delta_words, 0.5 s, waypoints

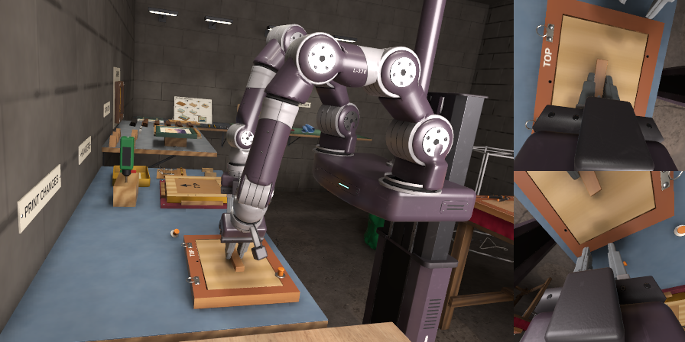R -16 352 938, 5 100 -2, -100 5 4, 32. L -16 388 809, -14 85 51, 96 0 26, 19. Base. Camera 1310, 2 22 97, 100 -10 0

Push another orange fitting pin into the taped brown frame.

R left 83 down 16 away 44 tipaway 8 ccw 7 tipleft 3 L right 1 down 4 away 1 tipaway 0 close 19 B500500500
